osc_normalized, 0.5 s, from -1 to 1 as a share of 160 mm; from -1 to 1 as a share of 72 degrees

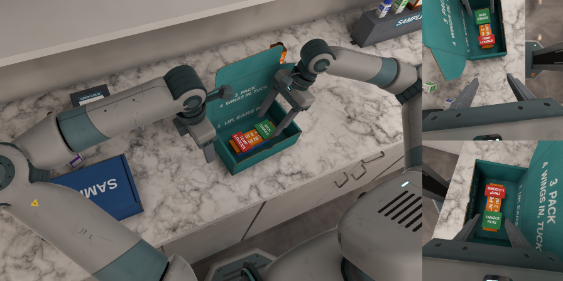R 517 -125 79, -6 34 -94, 99 17 0, 73. L 465 121 161, 3 -17 -98, -99 -17 0, 83. Base. Camera 86 277 872, 46 -22 -86, -35 -94 5

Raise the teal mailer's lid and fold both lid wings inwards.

[-0.002, 0.006, 0.179, 0.000, 0.000, 0.000, -0.13, 0.000, 0.000, 0.000, 0.000, 0.000, 0.000, -0.30, 0.000, 0.000, 0.000]
